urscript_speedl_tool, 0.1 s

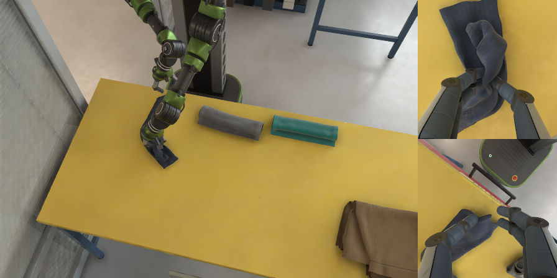R -239 1478 1061, 3 100 1, 88 -3 48, 32, tips 0 -25 145, 12 24 147, -12 24 147. L -277 1497 782, -7 100 3, -92 -5 -38, 0, tips 0 8 147, 12 -8 148, -12 -8 148. Base. Camera 2328, -3 88 47, 100 3 0

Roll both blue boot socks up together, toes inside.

speedl(in_tool([-0.012, 0.005, 0.035, 0.17, -0.05, 0.56]), a=5) # right
rq_move(192) # right
set_thumb([0.000, 0.000, 0.000]) # right
set_index([0.000, 0.000, 0.000]) # right
set_middle([0.000, 0.000, 0.000]) # right
speedl(in_tool([0.000, 0.000, 0.000, 0.00, 0.00, 0.00]), a=5) # left
rq_move(255) # left
set_thumb([0.000, 0.000, 0.000]) # left
set_index([0.000, 0.000, 0.000]) # left
set_middle([0.000, 0.000, 0.000]) # left
set_base([0.000, 0.000, 0.00])
